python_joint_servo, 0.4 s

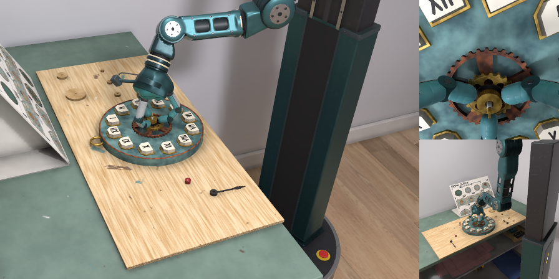R joints 30 5 81 33 -61 122, 425 -141 45, 0 0 -100, -95 -30 0, 30, tips 0 -24 136, 20 12 135, -20 11 135. Torso joints 834. Base. Camera 1219 749 889, -61 -53 -60, -70 71 9
arm.servo_j([0.525, 0.084, 1.409, 0.572, -1.057, 2.138])
arm.gripper.move(0.030)
arm.move_thumb(0.000, -0.024, 0.136)
arm.move_index(0.020, 0.012, 0.135)
arm.move_middle(-0.020, 0.011, 0.135)
torso.move(0.834)
base.move(0.000, 0.000, 0.000)

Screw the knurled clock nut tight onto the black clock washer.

arm.servo_j([0.573, 0.275, 1.148, 0.683, -1.575, 1.330])
arm.gripper.move(0.031)
arm.move_index(0.021, 0.012, 0.136)
arm.move_middle(-0.021, 0.012, 0.136)
